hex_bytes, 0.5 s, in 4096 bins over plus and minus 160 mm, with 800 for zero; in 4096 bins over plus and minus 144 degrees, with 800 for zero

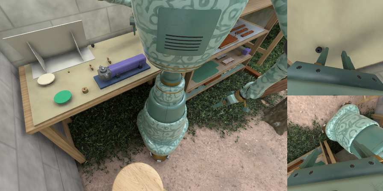R 489 764 546, -42 89 17, -85 -32 -42, 110. L -51 562 1097, -1 100 1, -100 -1 8, 42. Base. Camera 1408, -1 77 64, 100 1 0

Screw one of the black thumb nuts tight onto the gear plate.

8008008008008008000008008008008008008009E17FD80079B
